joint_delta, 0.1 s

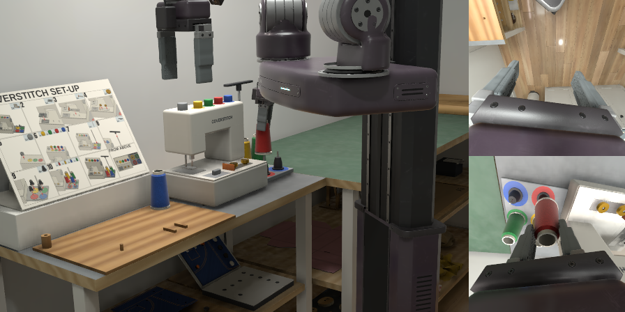R joints 105 42 40 73 19 25 -89, -23 -610 181, 12 -7 -99, 55 83 1, 42. L joints -1 15 -4 126 0 43 25, 372 180 433, 0 0 -100, -40 92 0, 94. Torso joints 942. Base. Camera 582 1254 537, -26 -94 -23, -96 27 -3

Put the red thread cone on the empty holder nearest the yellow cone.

R504515498485502498494495 L502500500500500499498500 B500500500
